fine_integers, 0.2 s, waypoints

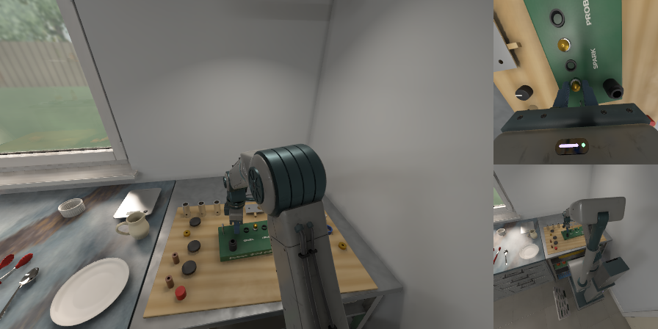R 537 100 969, 1 0 -100, -99 12 -1, 25. Base. Camera 14 137 1539, 87 -13 -48, -14 -99 0
53670,10013,96919,-20741,23495,-16,2485,0,0,0

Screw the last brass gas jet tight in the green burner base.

53677,10029,96909,-26396,17018,-71,2485,0,-1,1
